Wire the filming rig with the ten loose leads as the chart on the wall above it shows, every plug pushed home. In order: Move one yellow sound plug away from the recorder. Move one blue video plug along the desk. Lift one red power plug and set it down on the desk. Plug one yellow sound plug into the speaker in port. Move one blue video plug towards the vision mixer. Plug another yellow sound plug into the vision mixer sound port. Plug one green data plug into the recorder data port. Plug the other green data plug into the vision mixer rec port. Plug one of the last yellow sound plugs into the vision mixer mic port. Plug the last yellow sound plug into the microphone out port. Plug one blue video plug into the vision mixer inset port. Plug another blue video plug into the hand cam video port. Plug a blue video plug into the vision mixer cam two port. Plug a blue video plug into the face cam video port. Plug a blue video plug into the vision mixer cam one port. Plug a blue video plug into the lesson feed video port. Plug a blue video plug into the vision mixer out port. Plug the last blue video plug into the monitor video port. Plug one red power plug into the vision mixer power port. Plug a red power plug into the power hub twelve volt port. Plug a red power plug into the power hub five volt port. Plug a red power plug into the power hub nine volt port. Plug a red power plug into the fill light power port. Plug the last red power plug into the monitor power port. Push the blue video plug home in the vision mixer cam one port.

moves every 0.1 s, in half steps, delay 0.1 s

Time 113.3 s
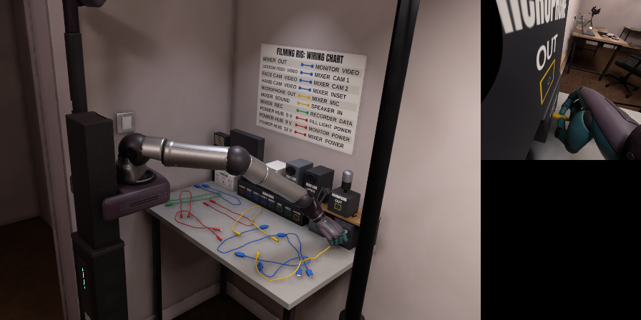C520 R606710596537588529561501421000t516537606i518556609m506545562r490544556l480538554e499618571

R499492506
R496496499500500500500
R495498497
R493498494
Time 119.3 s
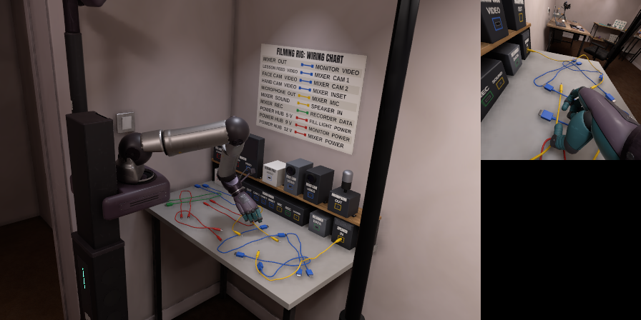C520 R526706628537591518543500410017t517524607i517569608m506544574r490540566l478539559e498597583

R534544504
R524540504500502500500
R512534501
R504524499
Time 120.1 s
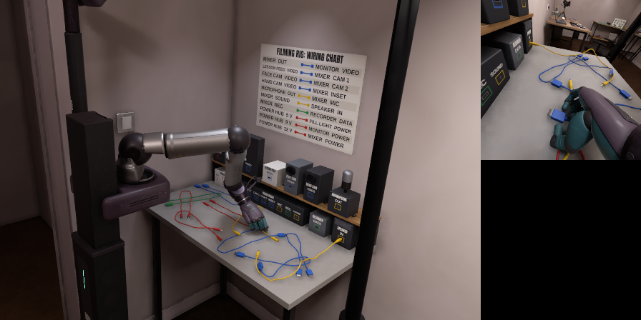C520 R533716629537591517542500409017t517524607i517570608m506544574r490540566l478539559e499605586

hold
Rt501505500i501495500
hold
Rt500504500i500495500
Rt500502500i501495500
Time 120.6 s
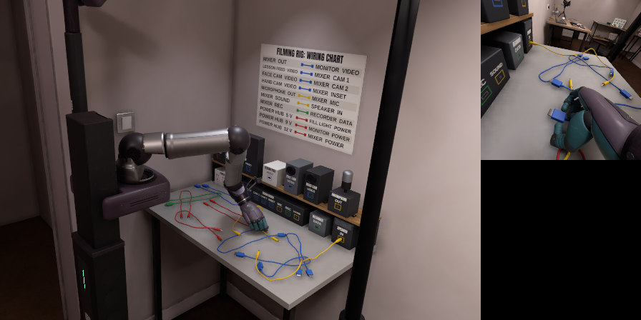C520 R533717629537591517542500409013t518527607i518566608m506544574r490540566l478539559e499605587

Ri501495500
Rt500502500i501495500
Rt500503498i500495498
R498500500t501515492i502486491m500500498r500500498l501500498
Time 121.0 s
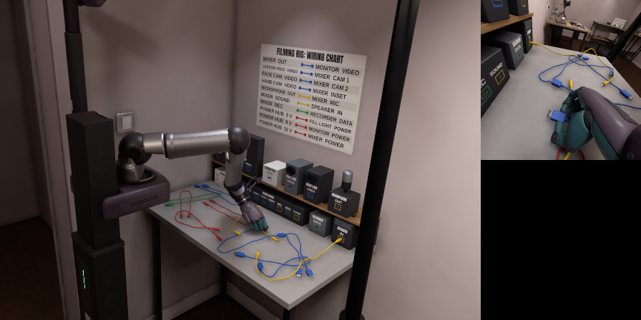C520 R533717629537591517542500409009t518529607i518561608m506544574r490540566l478539559e499605586

R498502500t503525485i505478483m500500497r500500497
Rt503527483i506475480m500500497l501500497
R498502500t503528483i506473480m500500497r500500497
Rt503529481m500500497r500500497l501500497
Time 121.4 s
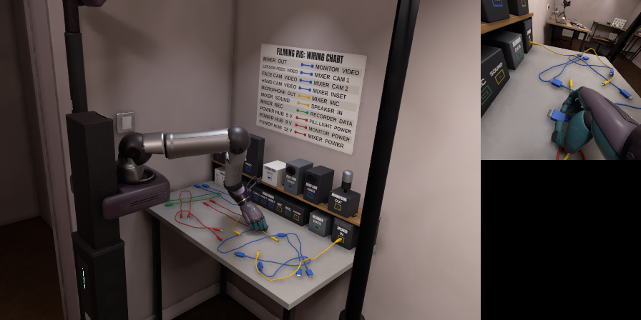C520 R532717629537591517542500409007t518531606i518561608m506544571r490540563l479539557e499605587

Ri506472479m500500497
R500504500m500500497r500500497l500501498
Rm500500497l500500498
hold
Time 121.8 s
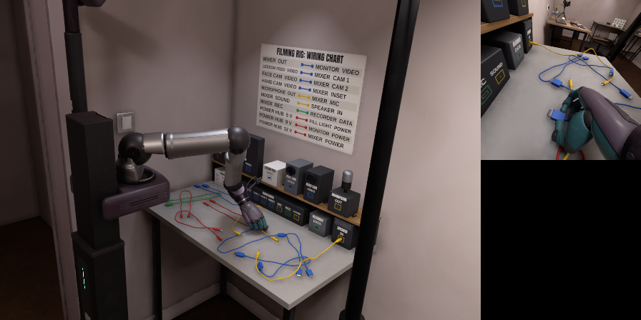C520 R532717629537591517542500409006t518532607i518562608m506544568r490540560l479539554e499605587

R500502498m500500497r500501498l500501498
hold
hold
Ri506472478m500501499r500501499l502498502
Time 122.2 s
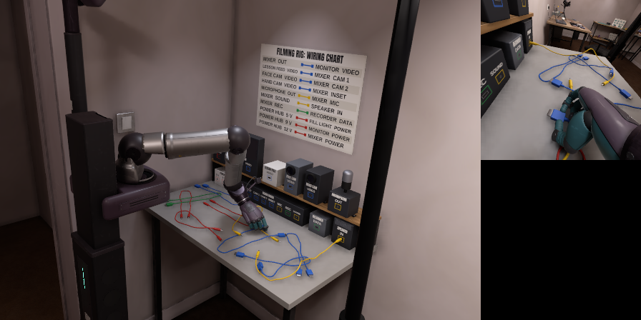C520 R532717629537591517542500409006t518532607i518562608m506544564r490541558l479541552e499605587

Rm500501499
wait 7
R500494498
R501482496
R508460485500500502500
R518434469497498503500
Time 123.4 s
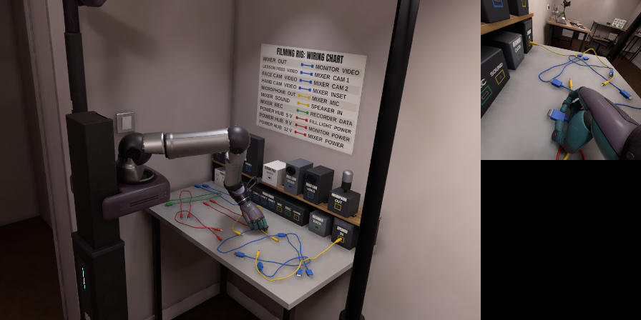C520 R533716629537591517542500409007t518532607i518562609m506545563r490541557l480538554e499605586

R538408441496496507500
R552390418495494511500e476402410
R560370403495492513500e462388399
R552356401492492515500e450382400
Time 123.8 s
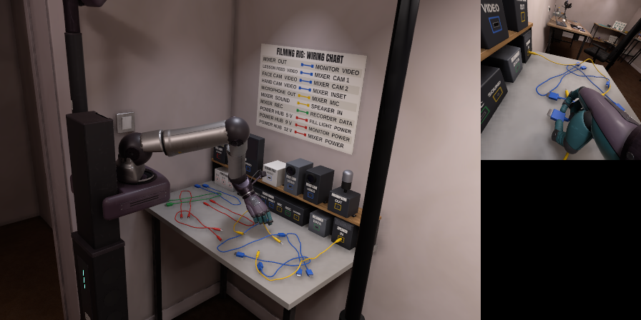C520 R537705622534593516544500410007t518532607i518562609m506545563r490541557l480538554e497594579

R534336416492492515500e434372413
R516320434492492515500e422370428
R497308452493492513500e409370442
R486300462493492513500e400376454
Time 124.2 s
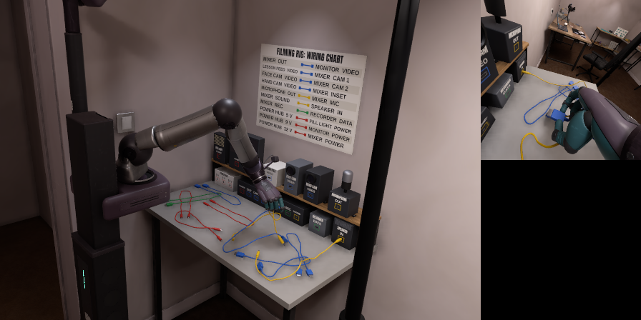C520 R544681608525596514547500412007t518532607i518562609m506545563r490541557l480538554e488574564

R478298470493494511500e395384465
R476296478493494511500e391394472
R473296485493494511500e393404483
R469296491493494511500e395416492
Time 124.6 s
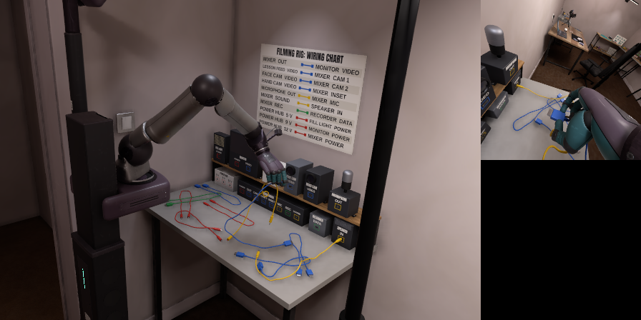C520 R541650603519597511550500414007t519532607i518562609m506545563r490541557l480538554e472555557

R468306495494496509500e402430499
R470324497496496509500e415444505
R474360498496496507500e435460505
R480398499
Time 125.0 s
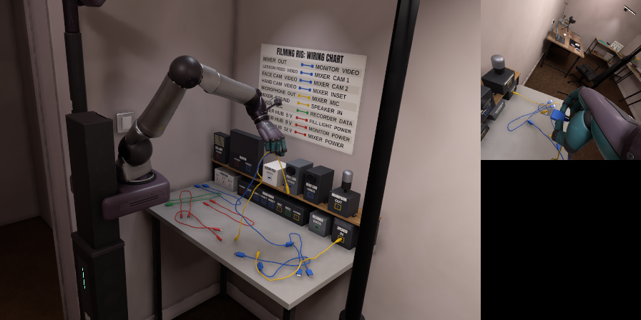C520 R537620602514599509553500415007t519532607i518562609m506545563r490541557l480538554e456543556

R488438499
R494468499
hold
hold
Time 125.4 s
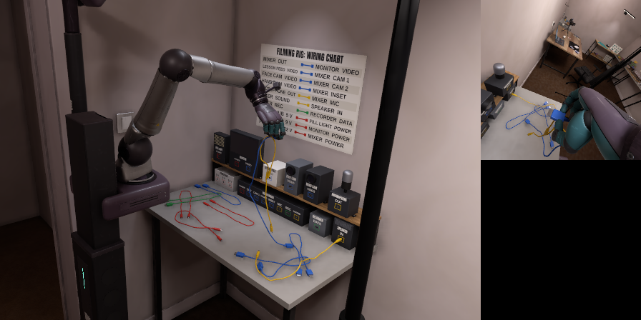C520 R535607602512599508554500416007t519532607i518562609m506545563r490541557l480538554e451540557

hold
hold
hold
hold
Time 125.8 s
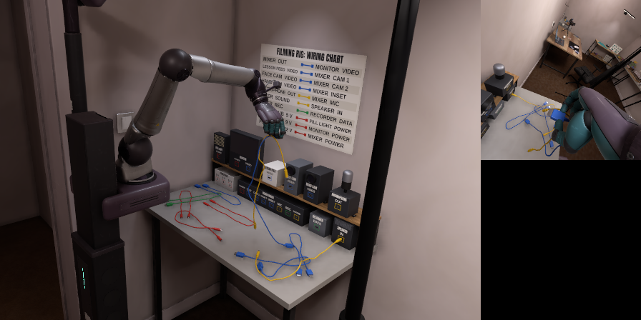C520 R535607602512599508554500416007t519532607i518562609m506545563r490541557l480538554e451540557

hold
hold
hold
hold
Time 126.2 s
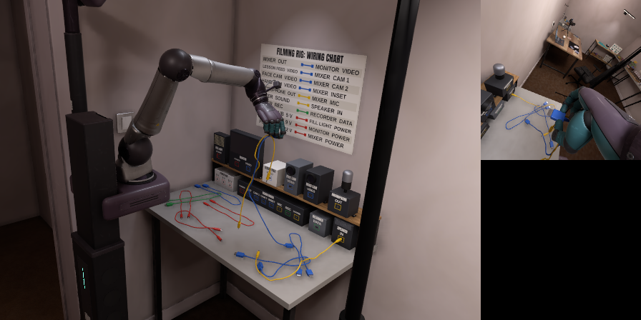C520 R535607602512599508554500416007t519532607i518562609m506545563r490541557l480538554e451540557

hold
hold
hold
hold
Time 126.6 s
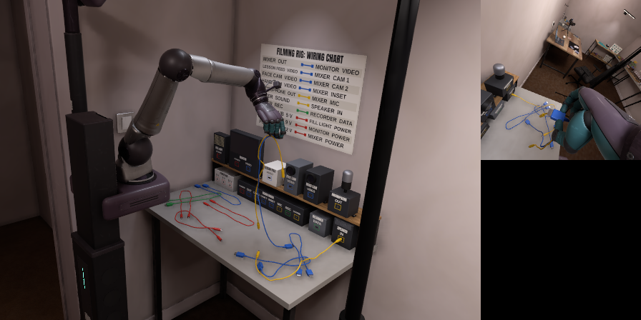C520 R535607602512599508554500416007t519532607i518562609m506545563r490541557l480538554e451540557

hold
hold
hold
hold
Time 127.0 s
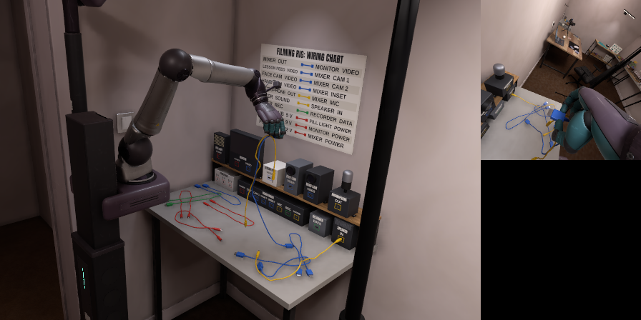C520 R535607602512599508554500416007t519532607i518562609m506545563r490541557l480538554e451540557

hold
hold
hold
hold
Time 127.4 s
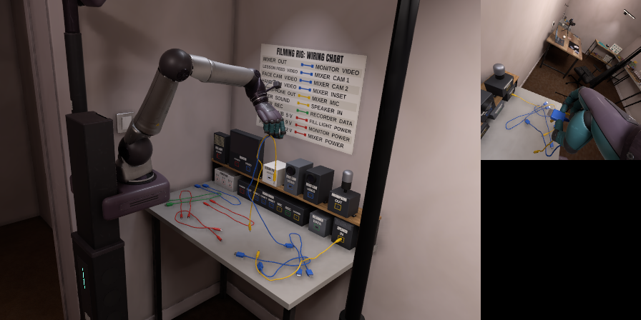C520 R535607602512599508554500416007t519532607i518562609m506545563r490541557l480538554e451540557

hold
hold
hold
hold
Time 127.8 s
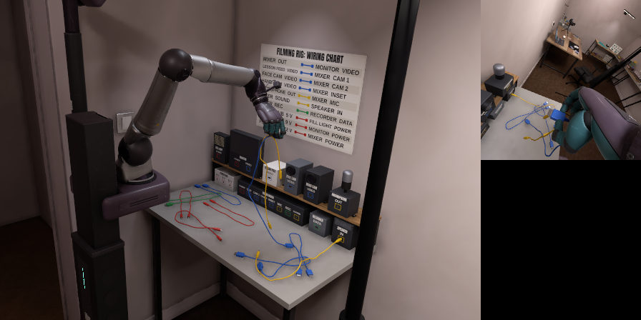C520 R535607602512599508554500416007t519532607i518562609m506545563r490541557l480538554e451540557

hold
hold
hold
hold
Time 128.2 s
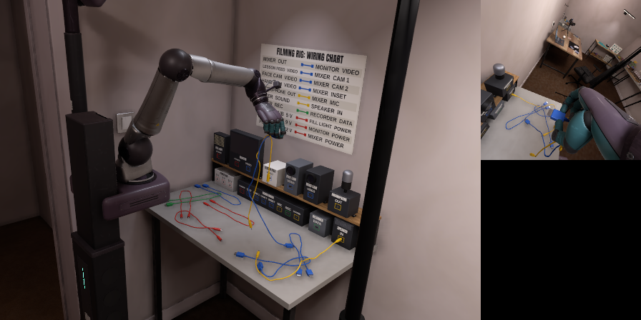C520 R535607602512599508554500416007t519532607i518562609m506545563r490541557l480538554e451540557

hold
hold
hold
hold
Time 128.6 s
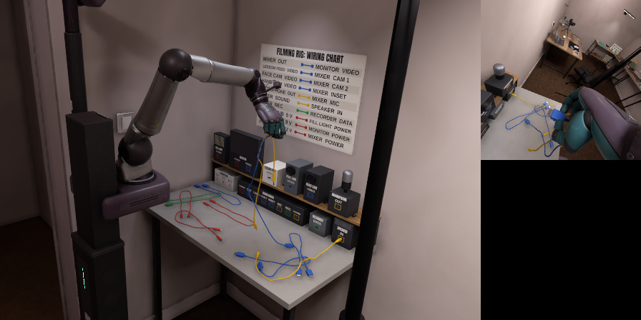C520 R535607602512599508554500416007t519532607i518562609m506545563r490541557l480538554e451540557

hold
hold
hold
hold
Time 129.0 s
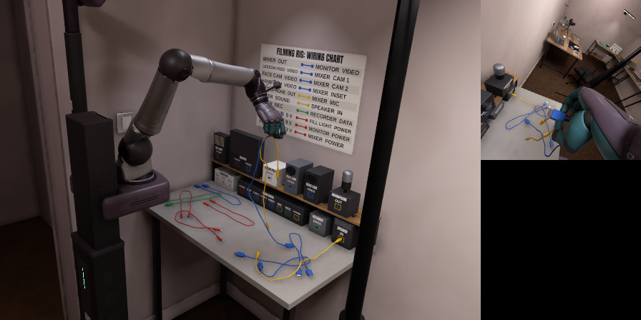C520 R535607602512599508554500416007t519532607i518562609m506545563r490541557l480538554e451540557

hold
hold
hold
hold
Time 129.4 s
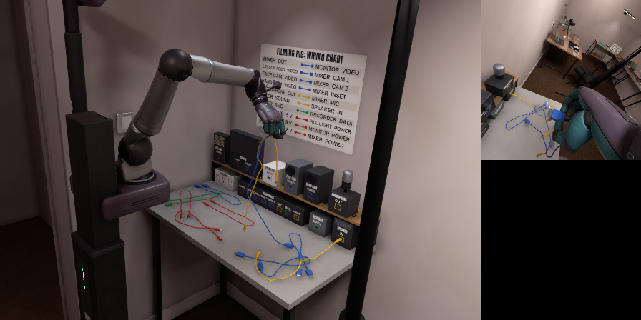C520 R535607602512599508554500416007t519532607i518562609m506545563r490541557l480538554e451540557

hold
hold
hold
hold
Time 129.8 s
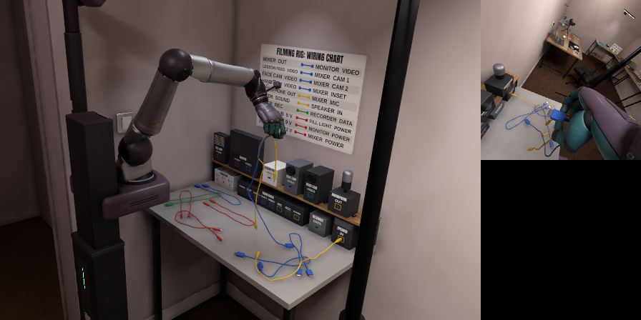C520 R535607602512599508554500416007t519532607i518562609m506545563r490541557l480538554e451540557

hold
hold
hold
hold
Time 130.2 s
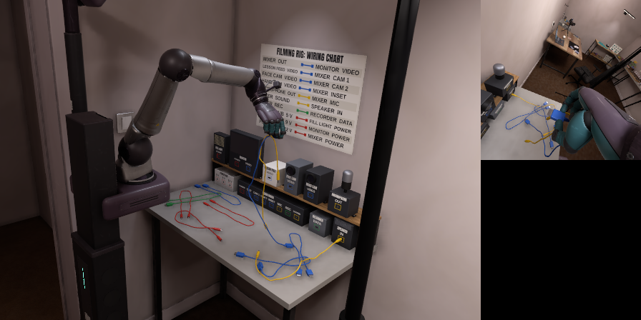C520 R535607602512599508554500416007t519532607i518562609m506545563r490541557l480538554e451540557

hold
hold
hold
hold
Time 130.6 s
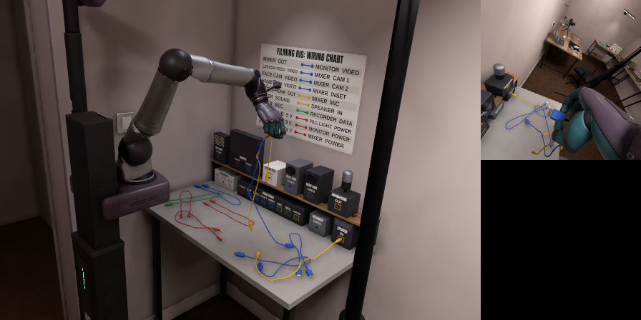C520 R535607602512599508554500416007t519532607i518562609m506545563r490541557l480538554e451540557

hold
hold
hold
hold
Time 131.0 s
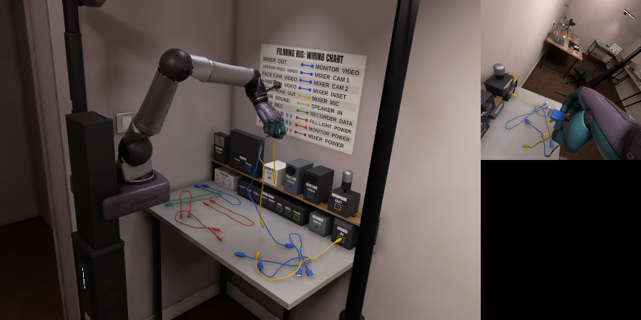C520 R535607602512599508554500416007t519532607i518562609m506545563r490541557l480538554e451540557

hold
hold
hold
hold
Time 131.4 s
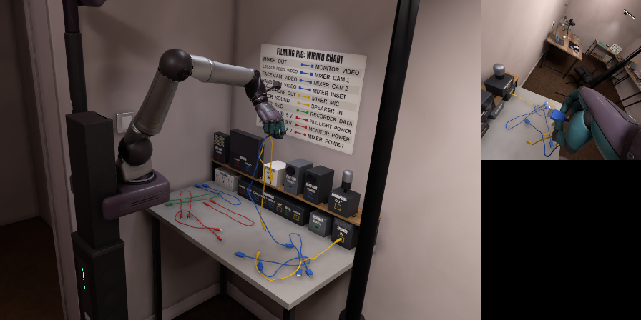C520 R535607602512599508554500416007t519532607i518562609m506545563r490541557l480538554e451540557

hold
hold
hold
hold
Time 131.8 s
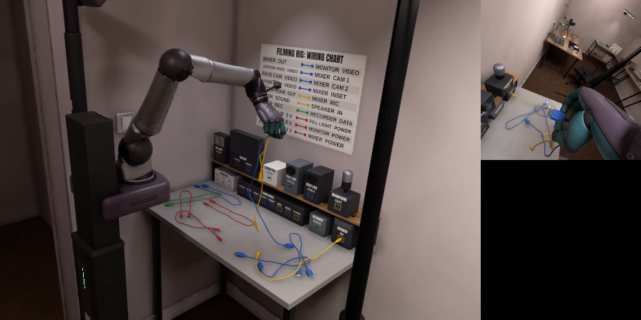C520 R535607602512599508554500416007t519532607i518562609m506545563r490541557l480538554e451540557

hold
hold
hold
hold
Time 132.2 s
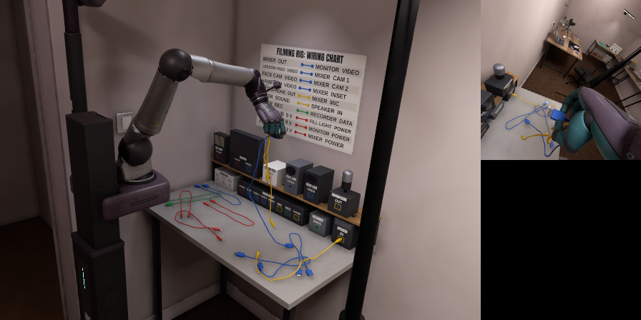C520 R535607602512599508554500416007t519532607i518562609m506545563r490541557l480538554e451540557

hold
hold
hold
hold
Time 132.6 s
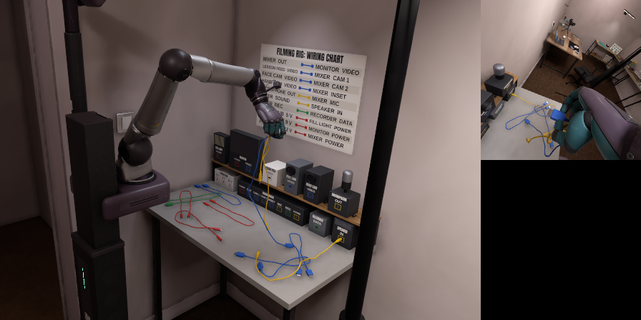C520 R535607602512599508554500416007t519532607i518562609m506545563r490541557l480538554e451540557

hold
hold
hold
hold
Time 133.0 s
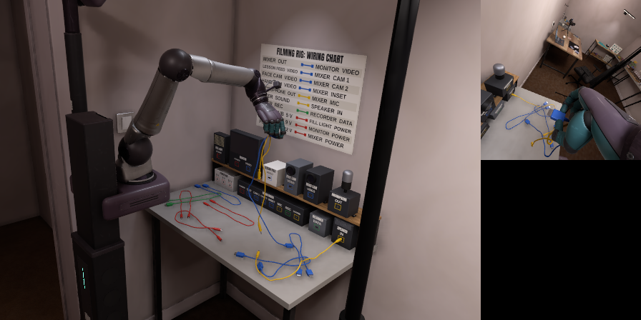C520 R535607602512599508554500416007t519532607i518562609m506545563r490541557l480538554e451540557

hold
hold
hold
hold
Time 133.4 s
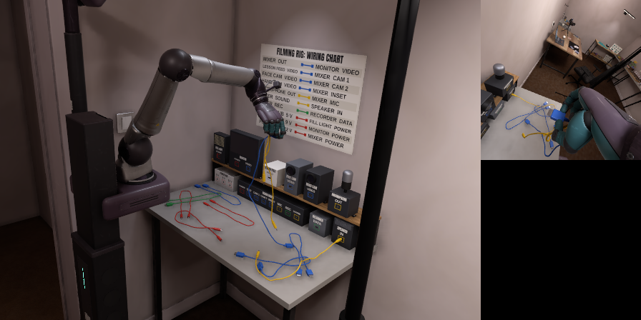C520 R535607602512599508554500416007t519532607i518562609m506545563r490541557l480538554e451540557

hold
hold
hold
hold
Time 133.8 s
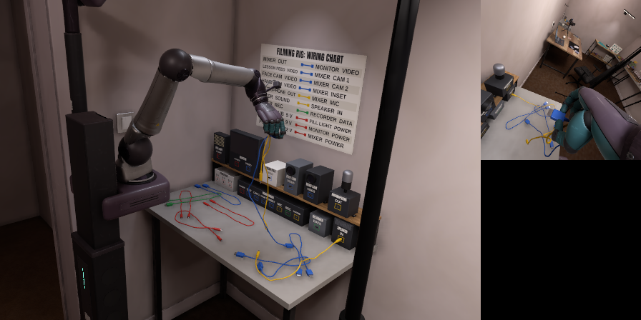C520 R535607602512599508554500416007t519532607i518562609m506545563r490541557l480538554e451540557

hold
hold
hold
hold
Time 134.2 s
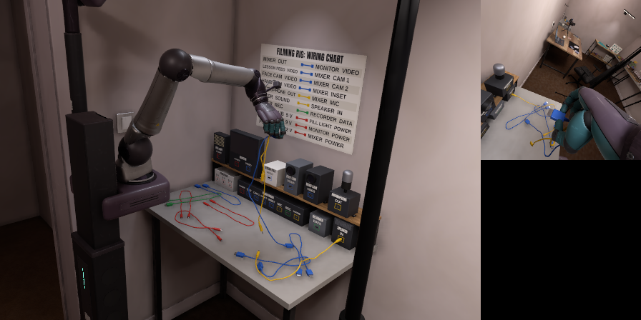C520 R535607602512599508554500416007t519532607i518562609m506545563r490541557l480538554e451540557

hold
hold
R503486497
R507468496500502500500
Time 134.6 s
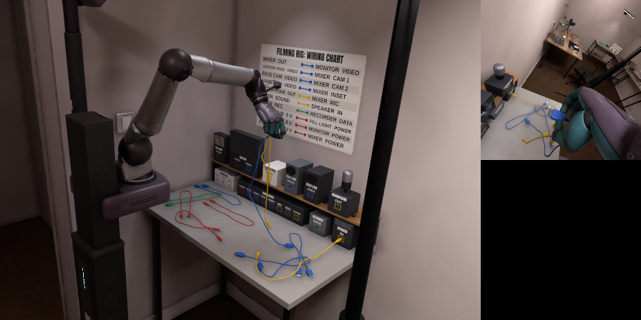C520 R535607602512599508554500416007t519532607i518562609m506545563r490541557l480538554e451540557

R518438494500506500500
R525412491500508500500
R529398488500510500500
R529396488500508500500
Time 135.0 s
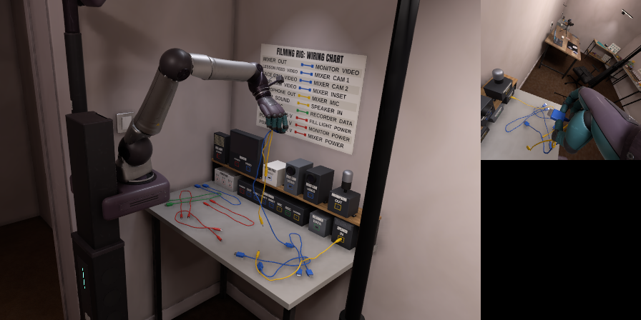C520 R537600601512599508552500415007t519532607i518562609m506545563r490541557l480538554e451540558

R527406490500508500500
R523420491500506500500
R520430492500506500500
R516436492500506500500
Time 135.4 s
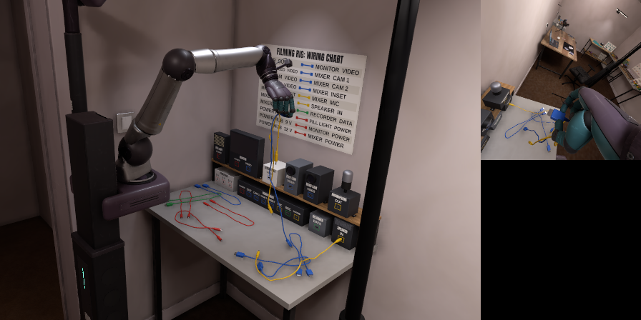C520 R542585599512599507548500412007t519532607i518562609m506545563r490541557l480538554e453540561

R510440492500506500500
R504442491498506500500
R494440488498508500500
R487438487500508500500
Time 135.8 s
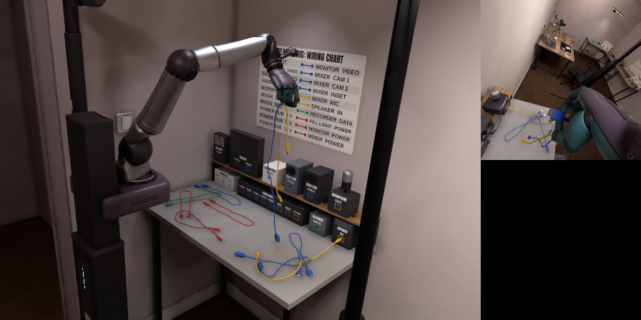C520 R544575598512599507545500411007t519532607i518562609m506545563r490541557l480538554e455541563

R477438484500510500500
R469440482500510500500
R462450485500510500500
R456462486500510500500e460478511
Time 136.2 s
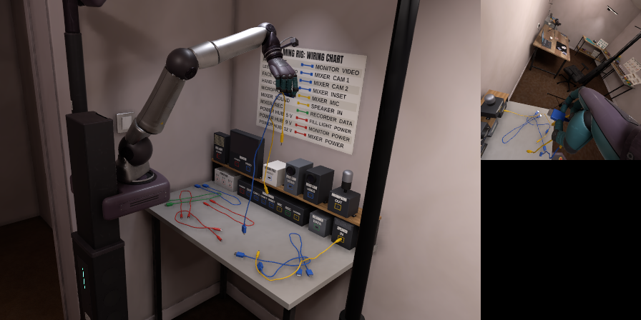C520 R542566596513599506541500409007t519532607i518562609m506545563r490541557l480538554e454539565

R450478486500510500500
R445490487
R444498487500506500500
R444500487500506500500
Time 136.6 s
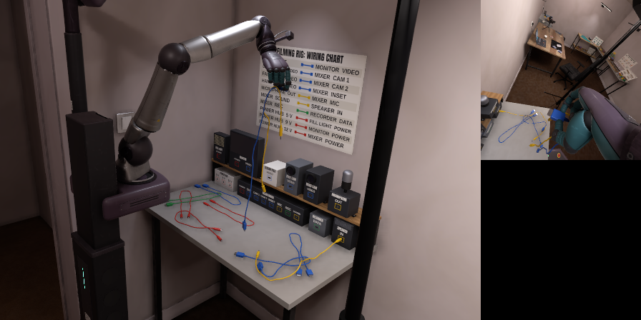C520 R535562594513599505536500407007t519532607i518562609m506545563r490541557l480538554e447536566

R444502487500506500500
R443502489500506500500
R443506489500506502500
R443512489500506502500
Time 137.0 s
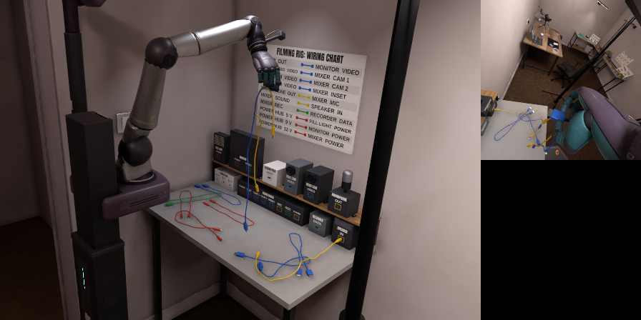C520 R527562592514599505534500406007t519532607i518562609m506545563r490541557l480538554e437532566

R447522490500506502500
R453532489500506500500
R463542491
R473548494500504500500
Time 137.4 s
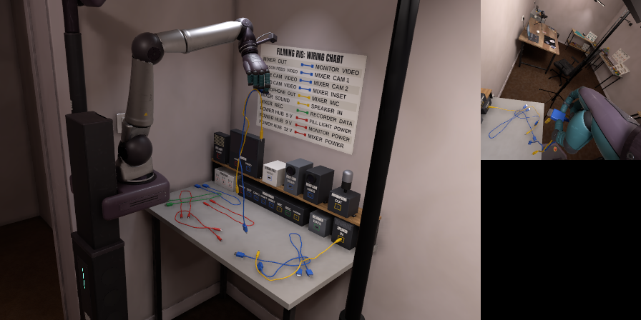C520 R519565591513599504531500405007t519532607i518562609m506545563r490541557l480538554e427529569

R482552498
R486556505
R487568522
R483580539500498500500
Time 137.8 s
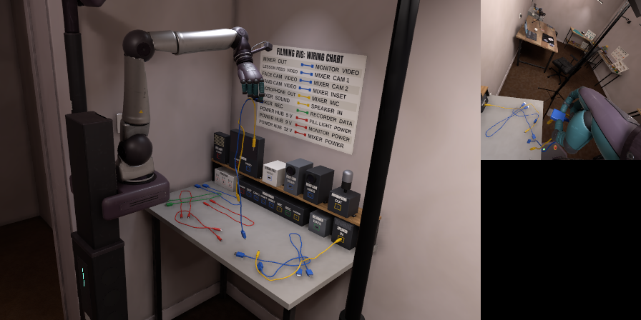C520 R515573591513599504529500404007t519532607i518562609m506545563r490541557l480538554e420528572

R475598564
R470612583500496500500
R465622597
R464626602500496500500
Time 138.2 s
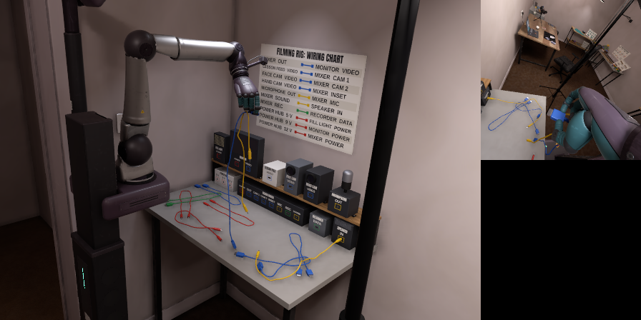C520 R512587599514599504530499405007t519532607i518562609m506545563r490541557l480538554e423529572

R461628604502496500500
R459628605502496500500
R455630604502496500500
R451630604500494500500
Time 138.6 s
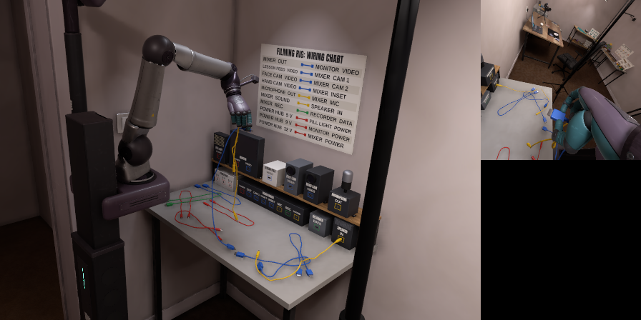C520 R507607615513599504532500405007t519532607i518562609m506545563r490541557l480538554e438532570

R446628600e616552556
R442628599500494500500
R440628597
R438628596502496500500
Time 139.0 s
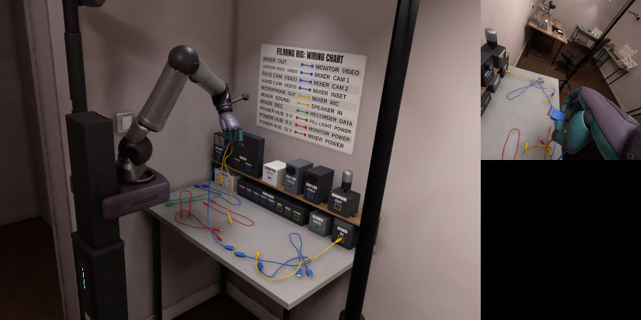C520 R499627631513599504534499406007t519532607i518562609m506545563r490541557l480538554e456540578

R441628595502496500500
R447630592502494500500
R461636587500494500500
R476642583500494500500
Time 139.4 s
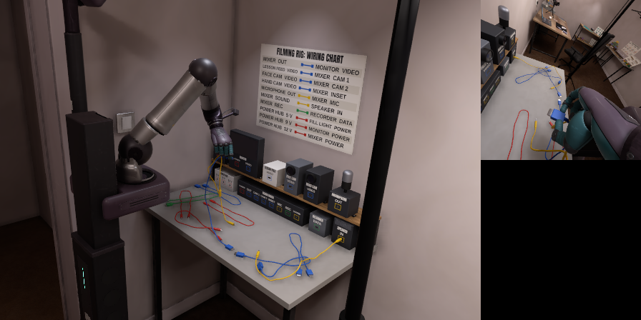C520 R491647646513599505536500407007t519532607i518562609m506545563r490541557l480538554e470551594

R491648574500494500500
R505652567503492497500e543616596
R521654558506492491500
R534654547508492485500
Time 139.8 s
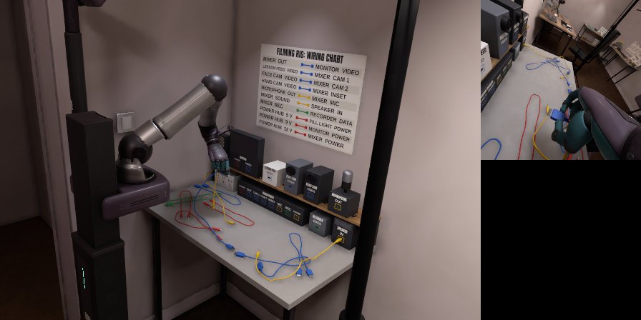C520 R489670659513599505539499408007t519532607i518562609m506545563r490541557l480538554e478567611

R549652534512492476500
R559650522515492471500
R562642515518494469500
R557630509515494471500
